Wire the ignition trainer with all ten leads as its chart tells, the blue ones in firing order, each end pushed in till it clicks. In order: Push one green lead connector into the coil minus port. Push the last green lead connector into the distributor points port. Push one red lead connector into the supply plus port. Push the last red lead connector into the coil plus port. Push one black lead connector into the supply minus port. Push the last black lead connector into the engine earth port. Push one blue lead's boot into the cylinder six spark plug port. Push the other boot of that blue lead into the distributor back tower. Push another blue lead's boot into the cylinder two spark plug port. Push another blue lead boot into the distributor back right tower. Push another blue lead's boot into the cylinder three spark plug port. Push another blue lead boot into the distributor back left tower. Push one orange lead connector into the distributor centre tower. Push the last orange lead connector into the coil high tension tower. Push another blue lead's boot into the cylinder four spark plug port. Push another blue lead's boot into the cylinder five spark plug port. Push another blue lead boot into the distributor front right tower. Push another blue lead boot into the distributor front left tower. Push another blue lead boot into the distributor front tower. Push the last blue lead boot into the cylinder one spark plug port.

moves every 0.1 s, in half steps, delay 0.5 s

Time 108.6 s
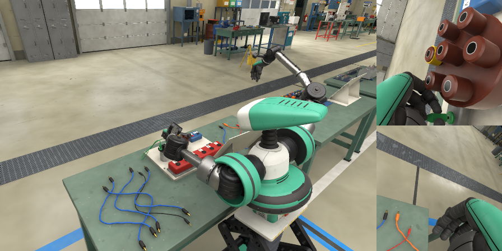C529 R612616617500600500473500596027t515526624i521568626m504568625r488569622l472571609e662607532 L469716572459591502502503400001t516465606i518443609m506455563r490457556l478458551e491651466

L499516497
L499518497500500500500
L499520497500496500500
L499520497498494499500
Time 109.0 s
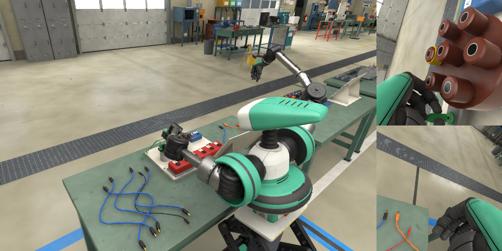C529 R612616617500600500473500596027t515526624i521568626m504568625r488569622l472571609e662607532 L469716572459591502503504400001t516465606i519443609m506455563r490457556l478458551e491651466

L499522497
L499522497
L496520498498502499500
L499518497
